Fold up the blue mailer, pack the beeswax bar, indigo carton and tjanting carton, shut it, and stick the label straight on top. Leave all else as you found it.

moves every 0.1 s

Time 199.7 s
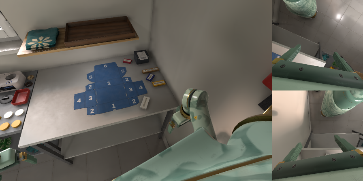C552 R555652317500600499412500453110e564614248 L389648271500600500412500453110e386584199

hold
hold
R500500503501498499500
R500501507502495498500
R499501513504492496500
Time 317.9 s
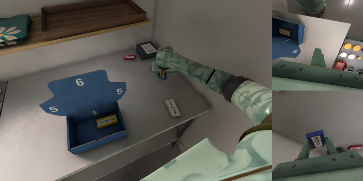C552 R540637390512590542401511505047e585582318 L396595283512599510408515465000e379569212

R473486450492476495500
R472487450492476495500
R471488451493476496500
R469490451494476496500
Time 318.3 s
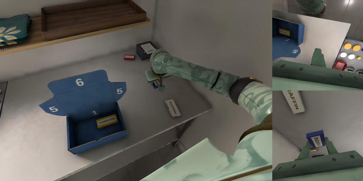C552 R528632369504593536406516471047e589582316 L396595283512599510408515465000e379569212

R468490451494476497500
R466491452494476497500
R464491453495475497500
R462492455496475498500
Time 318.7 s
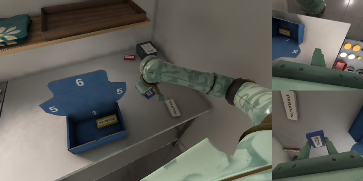C552 R514628350497595530423517439047e586583316 L396595283512599510407515465000e379569212

R461493456496475498500
R460493458496475498500
R459494459497475499500
R456494462497476500500
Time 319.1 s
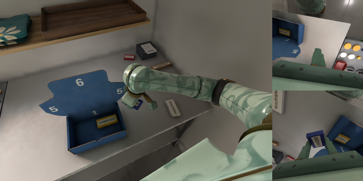C552 R497625332490597523449515415047e575587318 L396595283512599510407515465000e379568212

R454495465498476500500
R451496469499475500500
R449497473499475501500e455509496
R447497478499476502500e454507493
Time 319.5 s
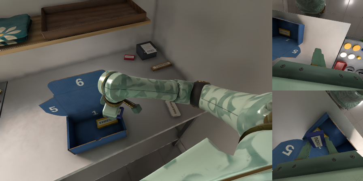C552 R476624320483597516483513402047e557590319 L396595283512599510407515465000e379568212

R446497482500476502500e454504492
R444497486500475502500
R445499487501475503500
R452507484501476504500
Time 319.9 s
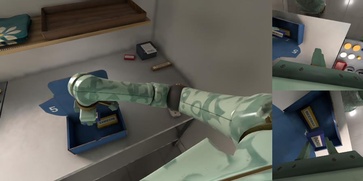C552 R453624314477597509518513402047e538590315 L396595283512599510407515465000e379569212

R462515481502478504500
R478513487501486503500
hold
hold
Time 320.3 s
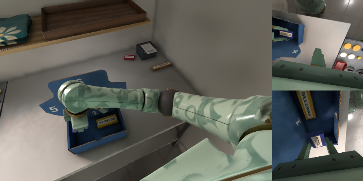C552 R445628309473596505534515407047e531591311 L396595284512599510407515465000e379569212

hold
hold
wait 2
R501500501
hold
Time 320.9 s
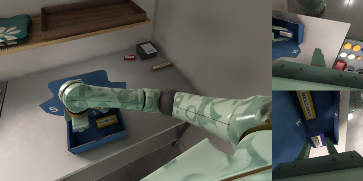C552 R445628310473596505533514407047e531591311 L396595284512599510407515465000e379569212

hold
hold
R499512503
R498525506
R497531507
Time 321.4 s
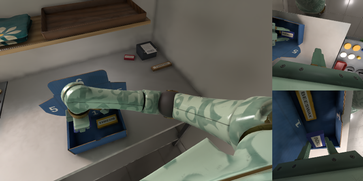C552 R445633311473596505534514407047e531592310 L396595284512599510407515465000e379569212

R497531508
R497531508
R498529507
R498524505
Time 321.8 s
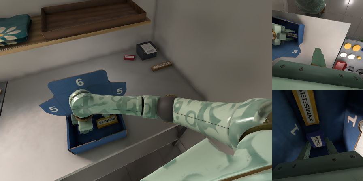C552 R444646314473596505534514407047e531595307 L396595284512599510407515465000e379569212

R499517504
R499511503
R500507502
R500505501
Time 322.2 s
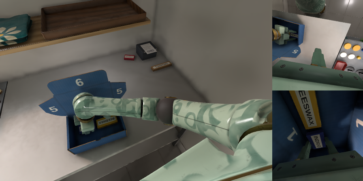C551 R443652316472596505534514407047e530595306 L396595284512599510407515465000e378569212

R500502500501500500510
R500501500501500500509
hold
hold
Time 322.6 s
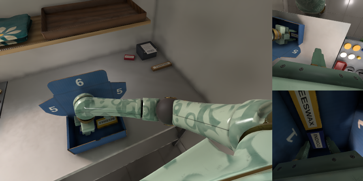C552 R443653316472596505534515407056e531595306 L396595284512599510407515465000e379569212

R500499499
hold
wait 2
R503480499
R506461499
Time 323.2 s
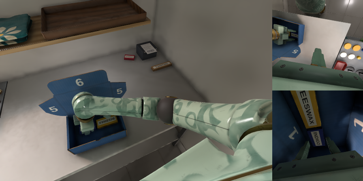C552 R444647316472596505534515407056e531595307 L396595284512599510408515465000e379569212

R508452499
R509452498499502500500
R517455495497513498500
R527460493495524497500
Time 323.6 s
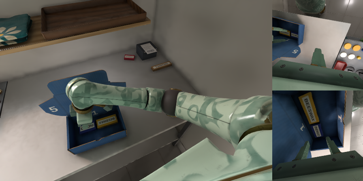C552 R449628314474596506522512403056e534592312 L396595283512599510408515465000e379569212

R540474498494530497500
R550487506493532497500
R553497514493532497500
R552502519494532497500e542498508
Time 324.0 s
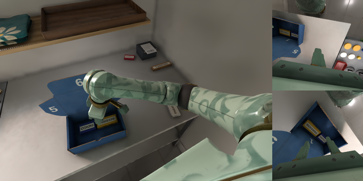C552 R466623316479597508484504401056e547591317 L396595284512599510408515465000e379569212

R551505523495532497500e542497505
R550506526496533497500e541495504
R549507529497533497500e540493503
R547507531497532498500e538492502
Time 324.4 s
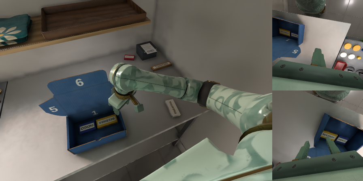C552 R487626327487599510441500419056e564589319 L396595284512599510408515465000e379569212

R546507531497532498500e536491500
R544507531498532498500e533491499
R544508532499532498500e530491497
R543508534500532499500
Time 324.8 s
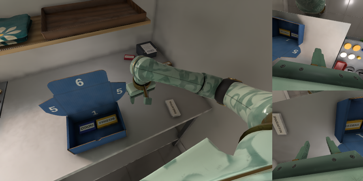C552 R508629342495599512408500460056e579585318 L396595284512599510408515465000e379569212

R543507534501532499500
R542507534501532499500
R542507535501532499500
R541507536502532499500
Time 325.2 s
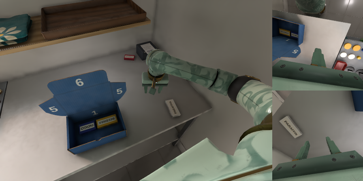C552 R526633357502599514400501506056e588581317 L396595284512599510408515465000e379569212

R541507536503532500500
R541507536504532500500
R541507536504532500500e505498498
R540507536504531500500
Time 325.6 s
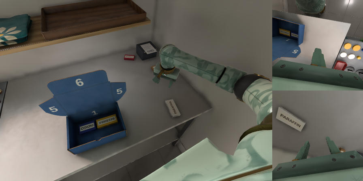C552 R543636372509598516414500551056e592579316 L396595284512599510407515465000e379569212

R540507537505531500500
R540507538506532500500
R539507538507532500500
R538506538507531501500
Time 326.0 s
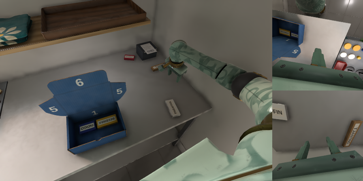C552 R558639386516597517441495581056e590578318 L396595284512599510407515465000e379569212

R538506538508531501500
R536506536508529501500
R522504522505518500500
R507500508
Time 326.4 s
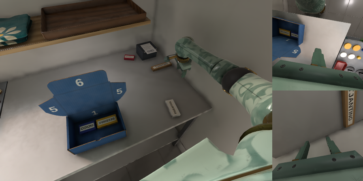C552 R572641400521596518476487596056e584577322 L396595284512599510407515465000e379569212

R500499501
hold
hold
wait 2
R499499499
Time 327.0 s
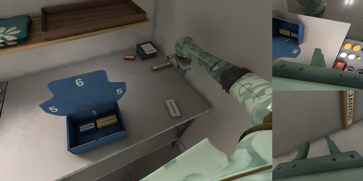C552 R572641400522596519476486596056e584577322 L396595284512599510407515465000e379569212

hold
hold
hold
B502498503
B506492513
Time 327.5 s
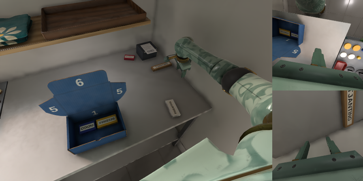C551 R571641400522596519476486596056e584577322 L396595284512599510407515465000e379569212

B513484526
B518477537
B521473542
B521473542
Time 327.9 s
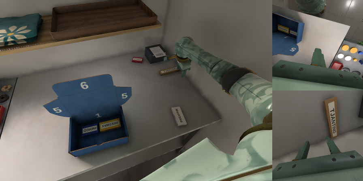C552 R571641400522596519476487596056e584577322 L396595283512599510407515465000e379569212

B518478536
B513485525
hold
R500497498501500500500
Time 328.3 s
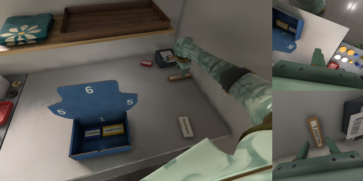C552 R571642400522596519476487596056e583577321 L396595283512599510408515465000e379569211

hold
hold
R500501501
hold
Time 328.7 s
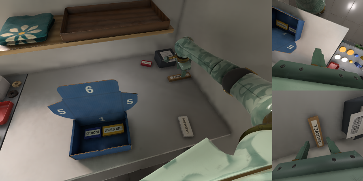C552 R571641400522596519476486596056e584577322 L396595284512599510407515465000e379569212

hold
hold
R502517504
R503534507
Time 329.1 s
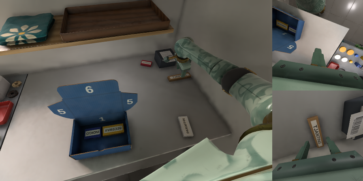C552 R571641400522596520476486596056e582578322 L396595284512599510407515465000e379569212

R503533506
R502520503
R501509501
hold
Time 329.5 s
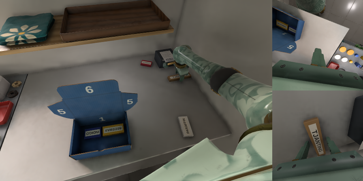C552 R573653402522596519476486596056e575579324 L396595284512599510407515465000e379569212

R500500500
hold
R501499500500500500496
hold
hold
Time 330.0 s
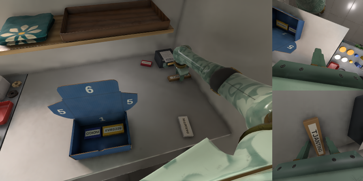C552 R573653402522596519476486596052e575579324 L396595284512599510407515465000e379569212

R500500499500500500496
hold
R500500499500500500496
hold
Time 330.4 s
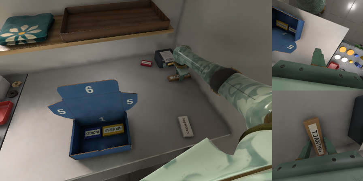C552 R573654402522596519476486596044e575579324 L396595284512599510407515465000e379569212

R500499500500500500496
hold
R500499500500500500496
hold
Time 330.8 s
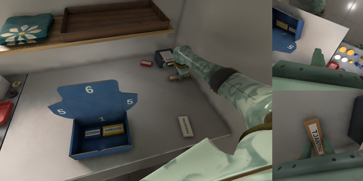C552 R573653402522596519476486596037e575579324 L396595284512599510407515465000e379569212

R500500500500500500496
hold
R500500499500500500496
hold
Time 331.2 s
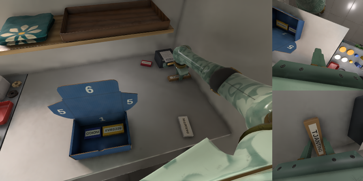C552 R573653402522596519476486596036e575579324 L396595284512599510407515465000e379569212

hold
hold
R500488500
R498476498500498500500
R487470488497488499500
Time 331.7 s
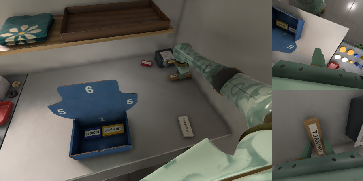C552 R572650402522596519475486596036e578579323 L396595284512599510407515465000e379569212

R474473476493477497500
R465481467492472496500
R463489463492471497500e515501492
R464494459491471497500
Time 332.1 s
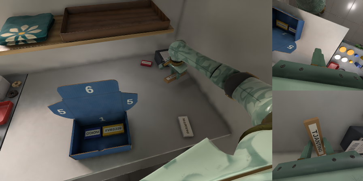C552 R560641390519596518442496581036e587580319 L396595284512599510407515465000e379569212

R465496457491470497500
R468498455492470497500
R470498453492470498500
R473499451492470498500
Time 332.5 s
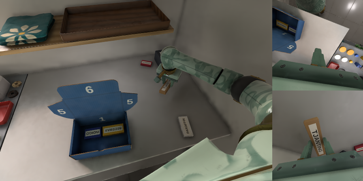C552 R546639372516597515413507550036e591581316 L396595284512599510408515465000e379569212

R475499450492470498500
R477498449493470498500
R479497448493470498500
R481496448493470499500
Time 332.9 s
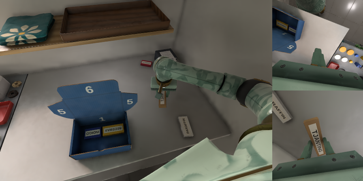C552 R536639351513598512401512508036e594581313 L396595284512599510407515465000e379569212

R481495448494470499500
R481493449494469499500
R479490450494469499500
R474488452494470499500
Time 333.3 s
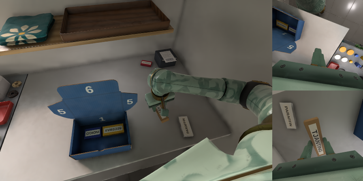C552 R529636333510599510406513470036e594582312 L396595284512599510407515465000e379569212

R470486455495470500500
R465485460495469500500e469511510
R462484465495469500500e461511512
R458485470496470500500e454508514
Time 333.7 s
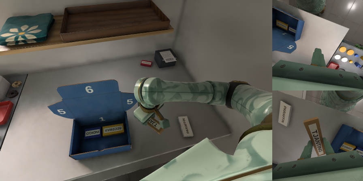C552 R514629314507600506432509427036e582586316 L396595284512599510407515465000e379569212

R455485473496470501500
R452486476496470501500e447496515
R451487479497470501500e447494512
R450490482497470502500e448493508
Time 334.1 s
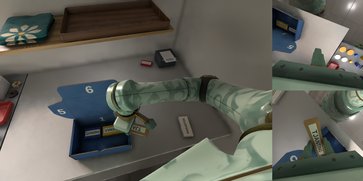C552 R495624303504600504469505405036e560585322 L396595284512599510407515465000e379569212

R450494484497470502500
R451502486497470502500
R455508488498472503500
R472508493499482502500
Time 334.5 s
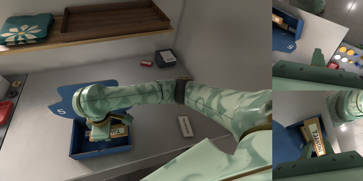C552 R474624297501600500512500401036e540587319 L396595284512599510407515465000e379569212

hold
hold
R501500500
hold
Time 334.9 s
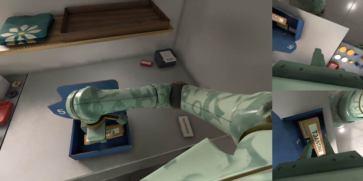C552 R472625297500600500518500402036e538588317 L396595283512599510407515465000e379569212

hold
hold
R500500501
hold
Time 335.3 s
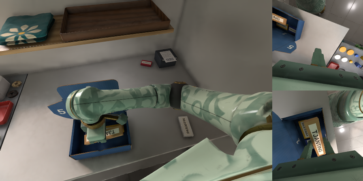C552 R472625297500600500517500402036e538588317 L396595284512599510407515465000e379569212

hold
hold
R501515499
R500530499
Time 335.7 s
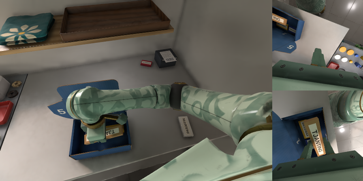C552 R472627297501600500517500402036e539590316 L396595284512599510407515465000e379569212

R500538499500500501500
R500537500
R500538500
R500536500
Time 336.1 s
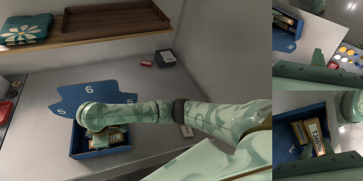C552 R472641297500600500518500402036e542599306 L396595284512599510407515465000e379569212

R500528500
R500519500
R500512500
R500508500500500500506
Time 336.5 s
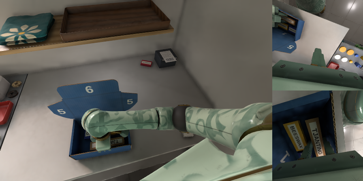C552 R472653297500600500518500402036e544602303 L396595284512599510407515465000e379569212

hold
R501503500500500500510
R501503500500500500509
hold
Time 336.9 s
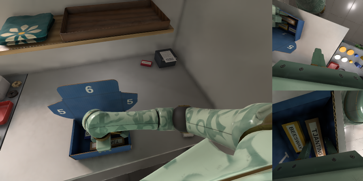C552 R472654297500600500517500402046e544602303 L396595284512599510408515465000e379569212

R500499499
hold
hold
hold
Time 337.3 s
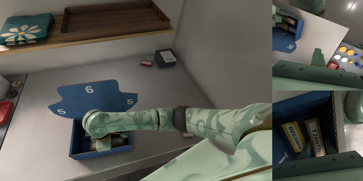C552 R472654297500600500517500402044e544602303 L396595284512599510407515465000e379569212

Le498495498
Le494486496
Le492480494
Le491477494
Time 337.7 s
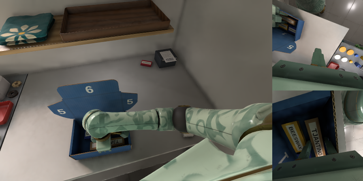C552 R472654297500600500518500402044e544602303 L396595284512599510407515465000e377564211

Le492477494
Le493477494
hold
hold
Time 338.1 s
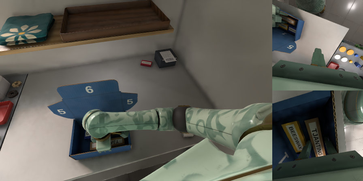C552 R472654297500600500518500402044e544602303 L396595284512599510407515465000e374556209

hold
hold
R500479500
R500459500
R501450500
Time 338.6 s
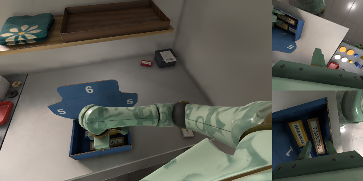C552 R471646297500600500517500402044e543600305 L396595284512599510408515465000e374556209

R502452500500499500500 L500499500501502500500
R504462501499495501500e499484518 L499499502504509498500
R508473502497491503500e508491512 L498498503508518496500
R512481503497490504500e516496508 L497499503511522495500
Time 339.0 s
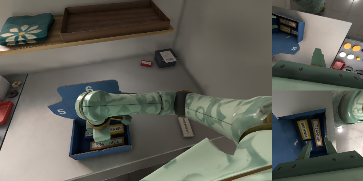C552 R473630297497600498524499403044e543594313 L395595284516598514404519478000e374557207

R515483505497489505500e519497507 L497498504512523495500
R516485506497489505500 L497498504512523496500
R516486506498489505500 L497499503513522496500
R514485507498489505500 L497500502514522497500
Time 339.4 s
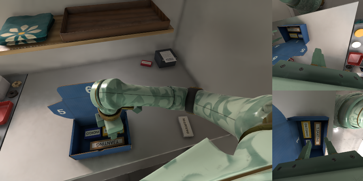C552 R479623300490599494539498408044e552593315 L394594286529593524405526514000e375560202

R511485507498490505500 L496500502514520498500
R506490505499494503500 L498499501509513499500
hold
L500499500
